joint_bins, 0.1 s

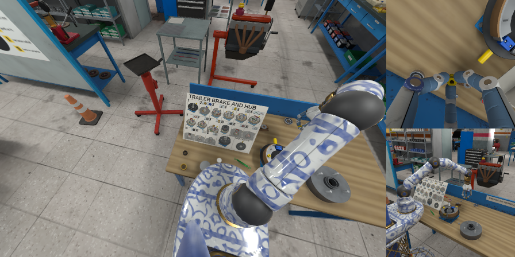R joints 32 46 -5 72 5 62 -136, 530 -325 991, 1 1 -100, -13 99 1, 10, tips 0 -11 146, 12 7 146, -12 7 146. Torso joints 589. Base. Head 14 59. Camera 7 167 1598, 50 13 -85, 25 -97 0

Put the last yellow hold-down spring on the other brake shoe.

132 119 128 149 129 116 126 0 128 128 128 128 128 128 128 128 128 128 128 128 128 128 128
